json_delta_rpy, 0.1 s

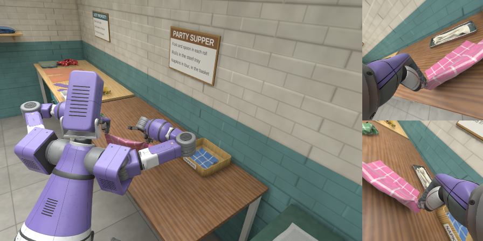R 514 -139 161, 10 0 -99, 99 11 10, 0, tips 13 36 125, 18 48 125, 4 48 125, -13 47 122. L 512 147 161, 11 0 -99, -99 9 -11, 0, tips 14 -37 124, 17 -50 125, 5 -47 124, -12 -47 122. Base. Camera -584 -596 937, 86 20 -46, 26 -96 7

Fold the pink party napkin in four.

{"right": {"position": {"x": -2.9, "y": -0.1, "z": -4.4}, "rotation": {"roll": 0.4, "pitch": 0.5, "yaw": 0.0}}, "left": {"position": {"x": -3.3, "y": -0.9, "z": -3.5}}}
